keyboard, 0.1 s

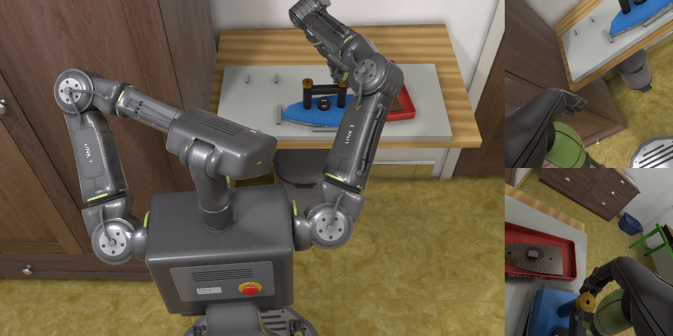R 180 920 1062, 0 100 0, 91 0 -40, 20, tips 16 28 124, 24 62 125, 7 64 125, -10 43 56, -22 42 51. L -127 942 780, 0 99 -12, 4 -12 -99, 96, tips 15 12 123, 21 -106 124, 4 -106 125, -13 -107 122, -28 -104 102. Base. Camera 1074, -5 77 64, 100 7 0

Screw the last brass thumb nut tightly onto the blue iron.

R> d1 x15
